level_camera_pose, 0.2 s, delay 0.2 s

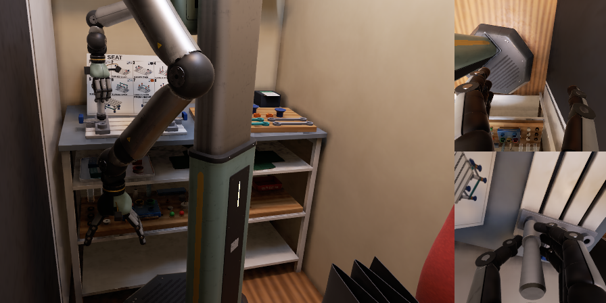R -518 383 1580, 0 100 0, 65 0 -76, 26, tips 0 -21 144, 23 15 145, 0 23 147, -23 15 145. L -279 630 920, -1 100 -2, -96 -1 -29, 126, tips 0 76 145, 23 -74 147, 0 -74 147, -23 -74 147. Base. Camera 1301, 2 35 94, 100 -6 0
R371596645500600500565500424026t500500500i500500500m500500500r500500500 L430657480499600498404499471126t500500500i500500500m500500500r500500500 B500500500

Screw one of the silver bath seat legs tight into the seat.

R372596645501600501482501402011t500509497i500499500m500489497r500499500
